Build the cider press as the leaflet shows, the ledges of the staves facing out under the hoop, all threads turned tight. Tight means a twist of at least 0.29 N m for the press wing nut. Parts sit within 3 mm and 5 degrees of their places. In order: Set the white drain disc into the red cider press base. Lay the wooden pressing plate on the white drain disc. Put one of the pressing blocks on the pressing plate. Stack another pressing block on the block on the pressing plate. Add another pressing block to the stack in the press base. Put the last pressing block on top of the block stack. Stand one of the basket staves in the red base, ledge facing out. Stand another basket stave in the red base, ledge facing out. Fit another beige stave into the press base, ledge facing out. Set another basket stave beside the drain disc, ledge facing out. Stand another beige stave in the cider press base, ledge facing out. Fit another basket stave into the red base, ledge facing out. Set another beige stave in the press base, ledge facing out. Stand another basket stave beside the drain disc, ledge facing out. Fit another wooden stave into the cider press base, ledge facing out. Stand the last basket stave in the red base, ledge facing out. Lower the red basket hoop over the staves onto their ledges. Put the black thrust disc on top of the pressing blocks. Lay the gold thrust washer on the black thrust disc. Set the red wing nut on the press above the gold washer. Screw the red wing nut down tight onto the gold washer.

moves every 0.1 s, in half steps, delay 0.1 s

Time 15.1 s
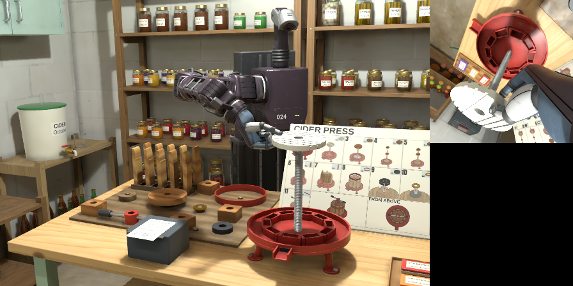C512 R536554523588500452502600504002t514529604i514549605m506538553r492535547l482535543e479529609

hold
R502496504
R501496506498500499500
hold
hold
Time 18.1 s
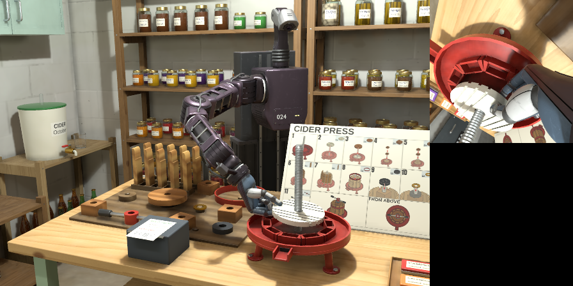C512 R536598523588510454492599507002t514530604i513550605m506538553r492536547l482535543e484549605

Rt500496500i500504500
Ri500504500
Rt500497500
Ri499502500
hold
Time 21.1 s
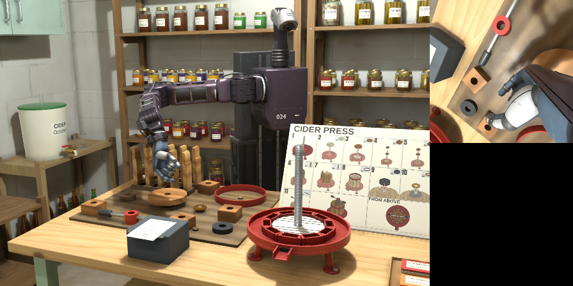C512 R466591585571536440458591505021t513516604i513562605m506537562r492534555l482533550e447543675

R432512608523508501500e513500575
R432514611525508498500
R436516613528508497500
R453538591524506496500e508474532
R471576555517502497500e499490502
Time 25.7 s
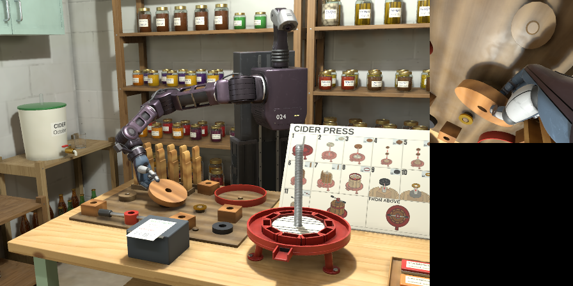C512 R449607614576519438485598512004t513530604i513556604m506537554r492534549l482534544e451553696

R501490498494500491500
Ri502488497r500501499l500501499
hold
hold
R503496499
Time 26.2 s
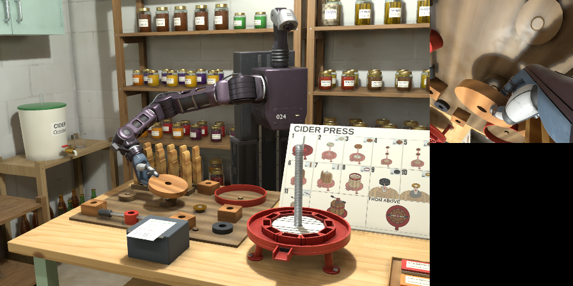C512 R449605614578508437493600505005t513530604i513556605m506538553r492534548l482535543e452556696

R503488499r499501499e500490500
R503474499e501476498
R503462499e499464497
R503452499e500456500
R503448499e500456500
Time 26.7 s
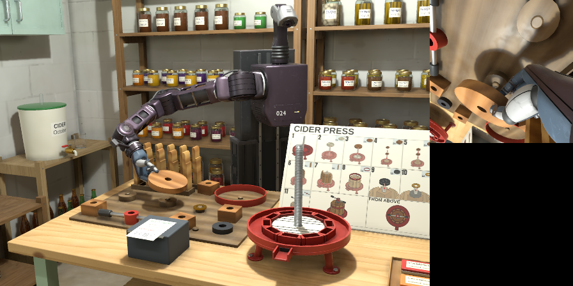C512 R449600614578509437493600505005t513530604i513556605m506538553r491535547l482535543e452552696

R503446499e500454500
R503452499e499456497
R503454499e499456497
R504454498e499456497
R504454498e499458497
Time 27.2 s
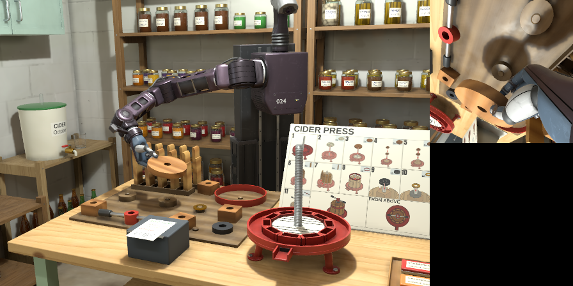C512 R449588614578509437493600506005t513530604i513556605m506538553r491536547l482535543e452540697

R503452499e499456497
R503454499e499456497
R503454499e499456497
R503454499e499456497
R503452499e499456497
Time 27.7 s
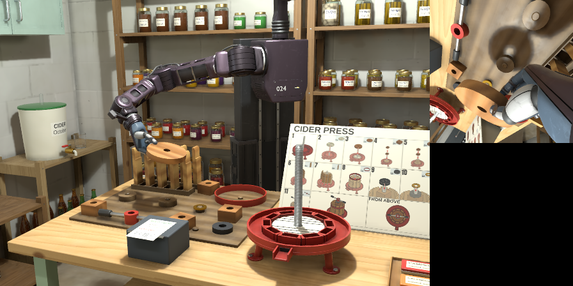C512 R449576614578509437493600506005t513530604i513556605m506538553r491536547l482535543e452529697

R503454499e499456497
R504454498e499456497
R504456498e499458497
R504464498e501464496
R503476499e501474496
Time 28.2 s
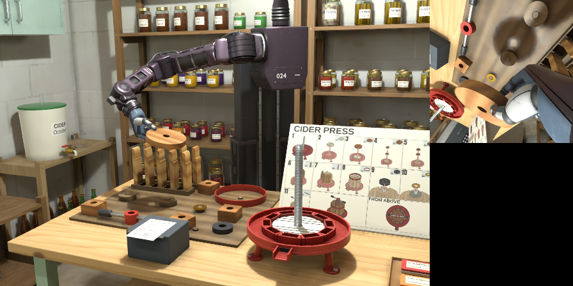C512 R449566614578509437493600505005t513530604i513556605m506538553r491536547l482535543e452517697

hold
hold
hold
hold
R522494481498500499500
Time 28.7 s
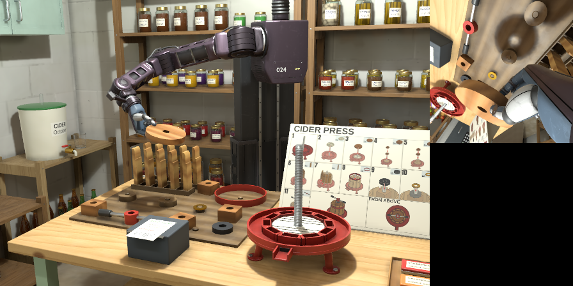C512 R449562614578509437493600505005t513530604i513556605m506538553r491536547l482535543e452514696

R543490459497502498500
R567484434495502497500
R581480419496502495500
R591478411494502494500
R594478411494502494500
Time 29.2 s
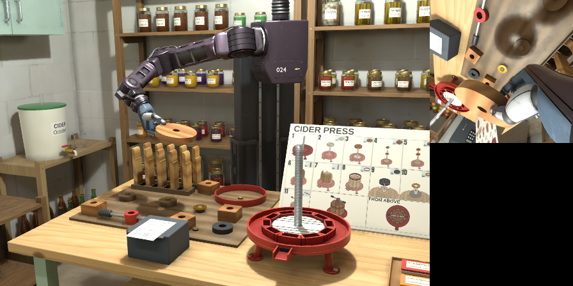C512 R460560603577505436495600503005t513530604i513556605m506538553r491536547l482535543e451514692

R594478411493502496500
R591478411493504496500e489496426
R592478410494504494500
R592478410494504494500
R592478410496502495500
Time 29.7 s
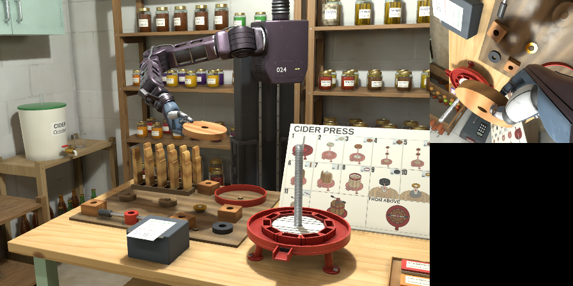C512 R483555581576499435500600498005t513530604i513556605m506538553r491536547l482535543e448512675

R591478411495502497500e506454385
R592478410493504496500e516450377
R592480410493504496500
R592482410496504495500
R592482410496504495500
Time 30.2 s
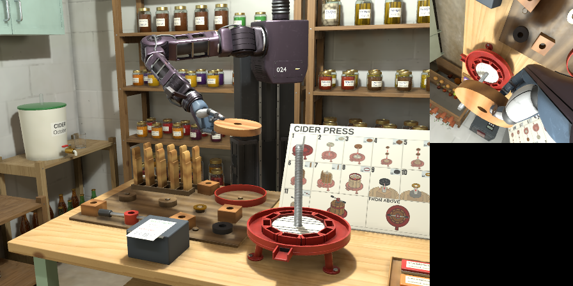C512 R505550559574492433504600493005t513530604i513556605m506538553r491536547l482535543e450502647

R593488413494504494500
R593492413493504496500
R593500413493504496500
R585504417493502496500
R565516437495502497500e557546446
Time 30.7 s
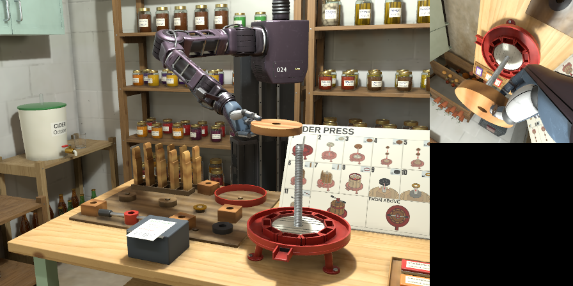C512 R528547536572487432508599489005t513530604i513556605m506538553r491536547l482535543e465500621

R543522459497502498500e540548469
R521520483e520534487
R509508494e510518495
R503500499e503510499
hold
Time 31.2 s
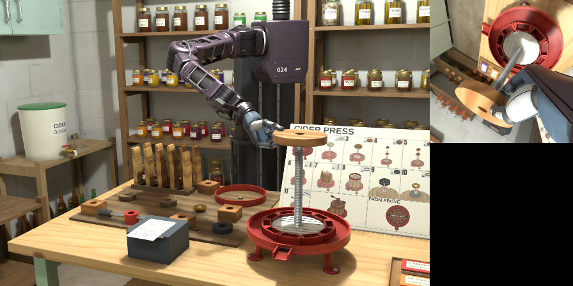C512 R538552526571484432510599487005t513530604i513556605m506538553r491536547l482535543e474508612

hold
hold
hold
hold
hold
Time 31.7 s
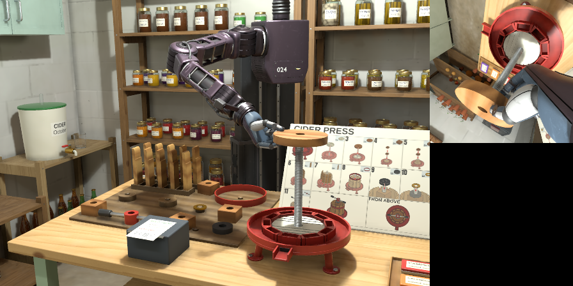C512 R538552526571484432510599487005t513530604i513556605m506538553r491536547l482535543e475508612

R500496507
R502496508
hold
hold
hold
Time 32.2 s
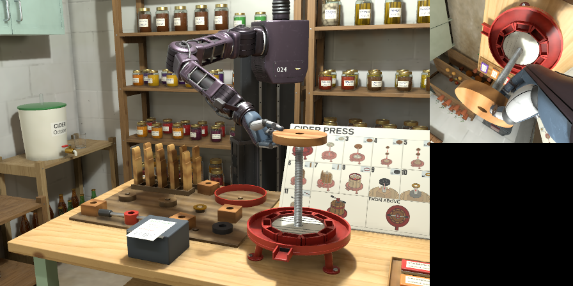C512 R538552527571484432510599487005t513530604i513556605m506538553r491536547l482535543e474508613

R502510504499500497500
R499522504501500496500
R499532504
R501532503
R505542503
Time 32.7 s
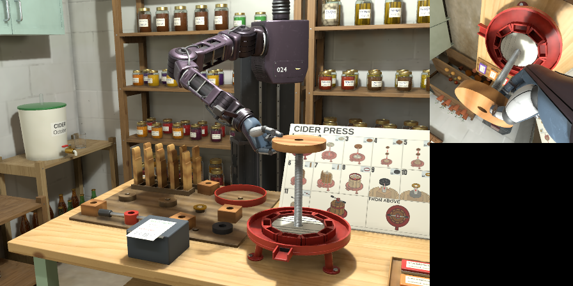C512 R538557527571483432512599488005t513530604i513556605m506538553r491536547l482535543e474513614

R502552504502502501500
R502572504502502504500
R501586503502500504500
R502598504504500505500
R501596503504500505500
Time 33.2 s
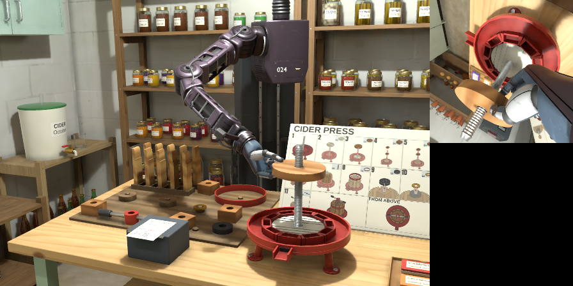C512 R538574527571486431510599489005t513530604i513556605m506538553r491536547l482535543e479525615

R502588504504500505500
R502578504
R502556504502502501500
R501536503
R501516503
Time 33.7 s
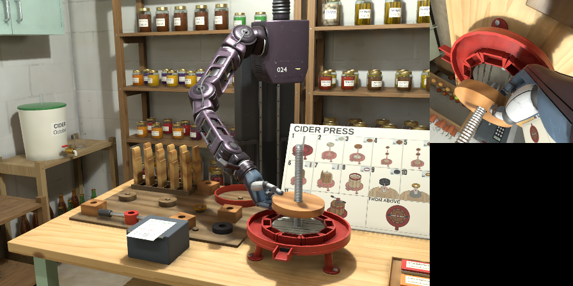C512 R538593527572490431507599492005t513530604i513556605m506538553r491536547l482535543e490541616

hold
hold
hold
Rt501505498i501494498
R501498503t500500499i500499500
Rt500498500i500502500
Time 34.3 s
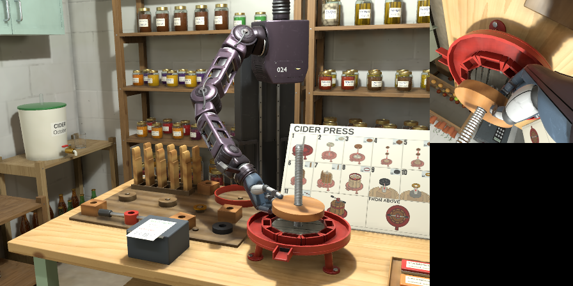C512 R538595527571490431507599492005t513529604i513556605m506538553r491536547l482535543e492542617

Rt500497500i500503500
Rt500498500
hold
R498498506
R492496512
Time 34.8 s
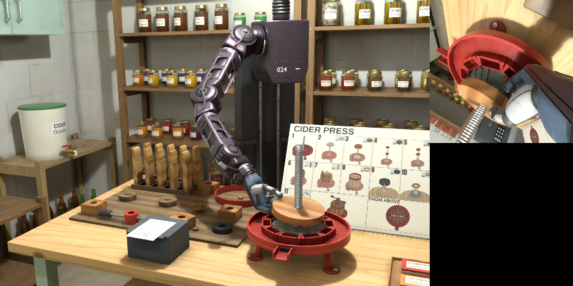C512 R538595527571490431507599492010t513526604i513560605m506538553r491536547l482535543e492543617

R486496517
R482496520
R481496521
R481492521
R479482525t500496500i500499500m500500501r500500501l500500501
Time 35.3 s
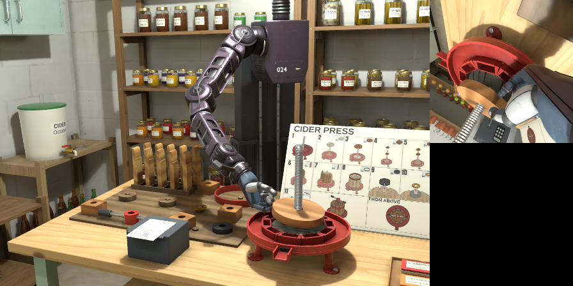C512 R534594530571490431507599492010t513526604i513560605m506538553r491536547l482535543e487542620

R474468529t500495501i500498501m500499505r501498503
R475456527t500483501i500511501m500500505r500499505l501498504
R482448520t500476501i500520501m500500505r500499503l501497504
R492456512i500519500m500500505r500500502l500498504
R498476506r500501503l500500503
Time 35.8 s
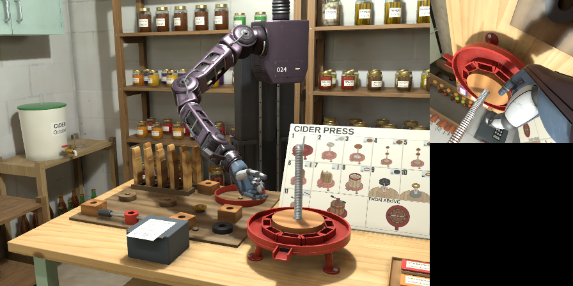C512 R528587536571490430507599492030t513511605i513569606m506537558r491534551l482533546e476535623

Rr500500503
Rr500500503
Rl500500501
Rm500500501
Rr500500501
R502500501
R503500499
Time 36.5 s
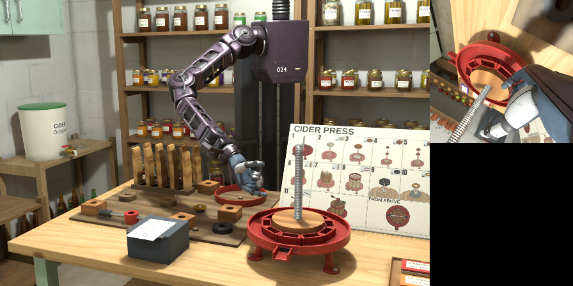C512 R528584536571490431507599492047t513499605i513580606m506537562r492534555l482533550e474532624

hold
hold
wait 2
Rt499498500i502503500m499500510
Rt499494499i505506499m498510528
Rt500492499i506508499m499535539
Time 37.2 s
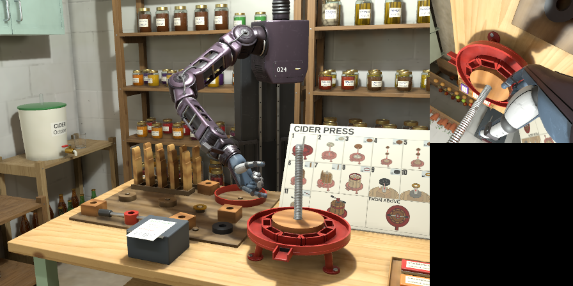C512 R528584536571490431507599492047t513499605i513580606m505536565r492534555l482533550e474532623

Rt500493499i505507499m500546532
Rm502541514
Rm501524502
Rt500499500m501510499
hold
